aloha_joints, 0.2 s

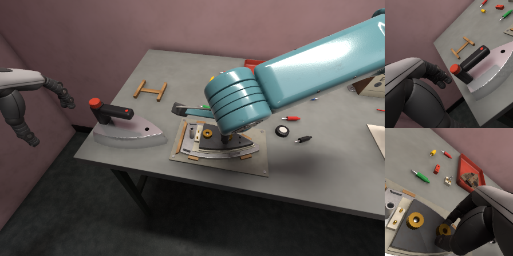R joints 121 27 -107 128 68 -99 134, 473 -123 849, 0 2 -100, 84 -55 -1, 8, tips 14 30 124, 15 62 126, 7 45 63. L joints 97 70 -62 134 75 -80 46, 479 244 938, 0 0 -100, -96 29 0, 84, tips 15 3 124, 24 -96 125, 7 -97 125. Torso joints 159. Base. Camera 212 -8 1204, 63 -7 -77, -10 -99 0
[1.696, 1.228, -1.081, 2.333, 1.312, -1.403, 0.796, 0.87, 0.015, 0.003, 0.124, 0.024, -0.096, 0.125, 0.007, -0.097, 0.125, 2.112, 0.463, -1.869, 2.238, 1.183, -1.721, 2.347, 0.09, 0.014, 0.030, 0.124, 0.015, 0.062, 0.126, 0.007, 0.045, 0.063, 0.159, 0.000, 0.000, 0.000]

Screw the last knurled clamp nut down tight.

[1.699, 1.228, -1.078, 2.333, 1.315, -1.405, 0.795, 0.87, 0.015, 0.003, 0.124, 0.024, -0.096, 0.125, 0.007, -0.097, 0.125, 2.202, 0.286, -1.958, 2.036, 1.506, -1.763, 2.739, 0.00, 0.016, 0.045, 0.120, 0.018, 0.045, 0.120, 0.007, 0.045, 0.063, 0.158, 0.000, 0.000, 0.000]
